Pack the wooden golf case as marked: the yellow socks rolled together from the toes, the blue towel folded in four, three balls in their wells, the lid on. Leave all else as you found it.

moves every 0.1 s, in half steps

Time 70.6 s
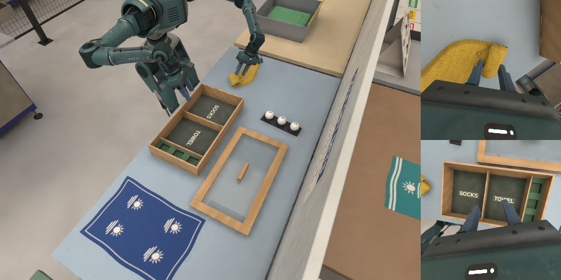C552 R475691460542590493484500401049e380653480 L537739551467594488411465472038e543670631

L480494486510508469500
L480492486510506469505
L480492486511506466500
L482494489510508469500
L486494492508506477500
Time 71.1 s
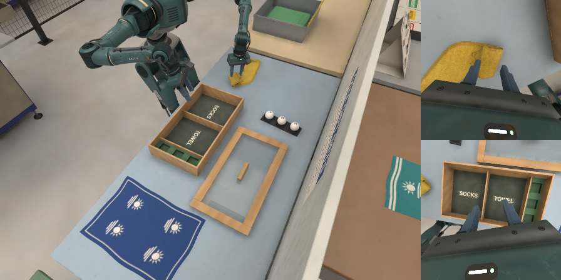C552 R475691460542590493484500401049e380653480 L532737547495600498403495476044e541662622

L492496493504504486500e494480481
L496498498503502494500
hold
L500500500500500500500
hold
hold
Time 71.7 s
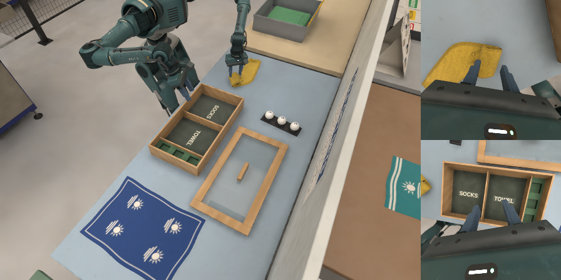C552 R475691460542590493484500401049e380654480 L532736547500600500403500477044e540659619

L498504501501500495500
L496510500504500486500
L491516500505500476500
L490520503506500471500
L490522503506500471500
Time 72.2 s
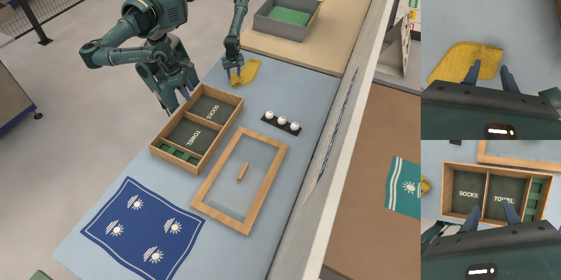C552 R475691460542590493484500401049e380654480 L530739547516599503404516477044e538658614

L493522504508500470500
L495522503507500473500
L497522502505500476500
L501528502503500482500
L504530502502500487492
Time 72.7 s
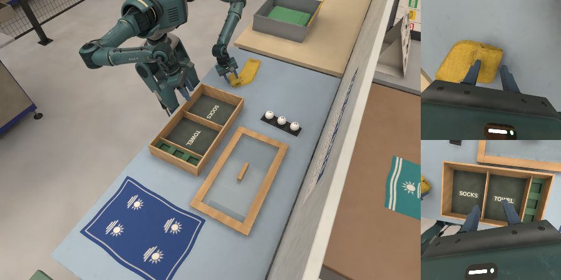C552 R475691460542590493484500401049e380654480 L529746548538592509411539479044e532660605

L505522501501500495500
L505512501501500497485
L511510503
L513510502500500500490
L514512504500500500490
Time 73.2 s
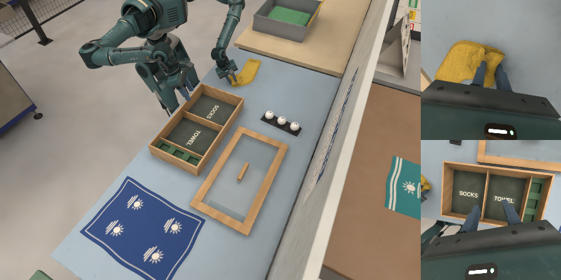C552 R475691460542590493484500401049e380654480 L530749548541591509412542479019e532662604

L513512502500500500490
L511512503500500500491
L504510502500500500494
L501508502500500500494
L500508500499500503495
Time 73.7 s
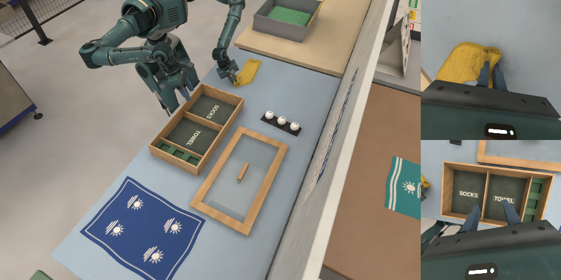C552 R475691460542590493484500401049e380654480 L532749548542590509412543479009e532662605

L501500502497498511495e508494509
L504488502496496521495
L508476502494494529500
L511468503490494535500
L512468505489490536500
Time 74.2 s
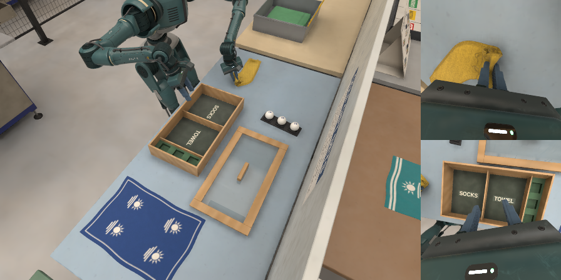C552 R475691460542590494484500401049e380654480 L533745549523597506406523474009e537660613

L516472507489486534500
L516478507488484532500
L518482508487484533500
L518488511487482533500
L518492511487482530500
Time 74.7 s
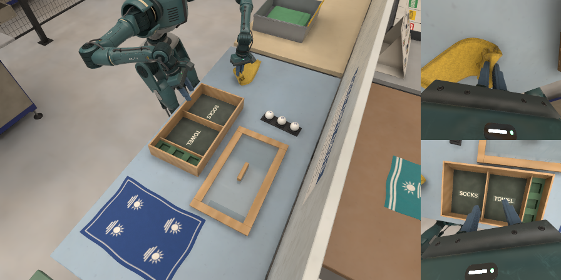C552 R475691460542590494484500401049e380654480 L538739552491600495409490459009e543662627

L517496509485484530500
L517498509483484530500
L515502510483484530500
L512504509482482529500e502530540
L512508509480482530500e499530539
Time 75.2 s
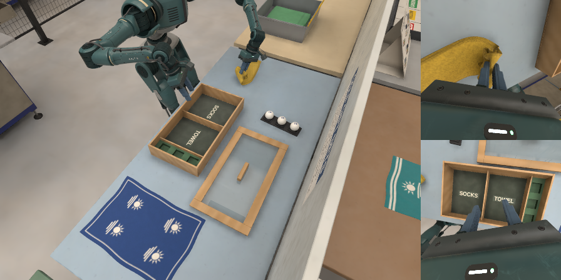C552 R475691460542590494484500401049e380653480 L542739555467591477424459450008e544670639

L512510509480484530500
L512516509480486530500
L511518507479486528500
L508518507481490523500
L506516506487492517518
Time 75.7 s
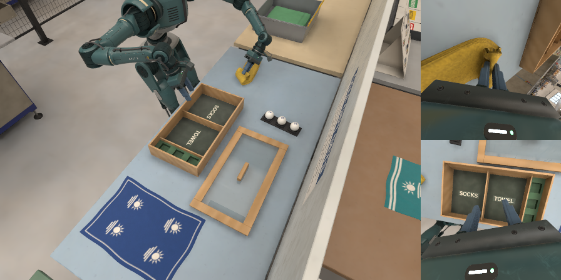C552 R475691460542590494484500401049e380653480 L545743557449574456444433452008e542681647

L502510503493496508500
hold
hold
L500500500500500500500
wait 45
L501498502502500499500
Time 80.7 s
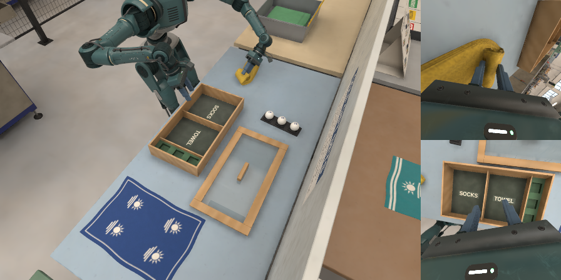C552 R475691460542590493484500401049e380653480 L545744558447570452447429453026e541683648

L508490507506500494500
L517480513511500487503
L516476512518502478500
L510480506522504474504
L501486497522504474500
